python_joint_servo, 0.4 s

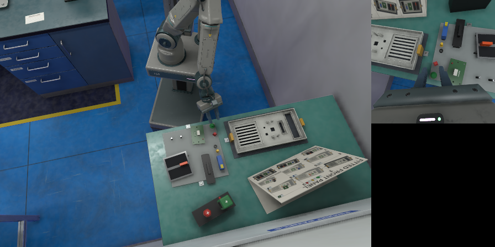R joints -82 27 -48 136 -63 -20 -110, 417 293 122, 42 35 -84, 63 -78 -1, 30. Torso joints 542. Base. Camera 878 271 1176, -36 -10 -93, -19 98 -3
arm.servo_j([-1.423, 0.467, -0.840, 2.378, -1.092, -0.355, -1.915])
arm.gripper.move(0.030)
torso.move(0.542)
base.move(0.000, 0.000, 0.000)

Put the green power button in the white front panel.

arm.servo_j([-1.455, 0.721, -0.862, 2.413, -0.809, -0.601, -2.088])
